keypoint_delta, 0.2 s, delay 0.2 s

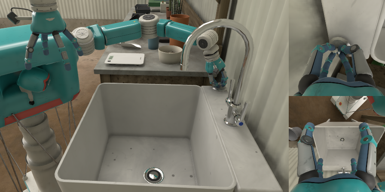R -243 221 562, 0 100 0, 74 0 67, 126, tips 0 -73 123, 72 0 123, 0 72 123, -72 0 123. L 343 460 867, 39 92 -7, -76 27 -59, 17, tips 0 15 123, 16 0 123, 0 -15 123, -15 0 123. Camera 796, 0 52 85, 100 0 0

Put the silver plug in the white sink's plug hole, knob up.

R500500500499500500499500500 L460465481514496511489504494t500497499i494500497m500505497r505500498
